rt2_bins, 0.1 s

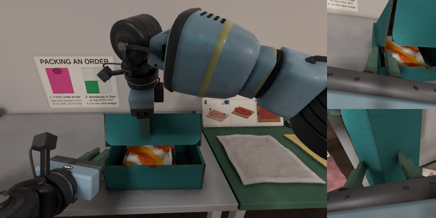R 596 45 200, 29 0 -96, 96 3 29, 70. L 549 163 132, 95 -15 -26, -17 -98 -6, 16. Base. Head 0 24. Camera 251 0 391, 91 0 -41, 0 -100 0

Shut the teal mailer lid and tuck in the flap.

0 128 128 128 128 128 128 92 128 132 128 129 135 120 218 128 128 128 128 128
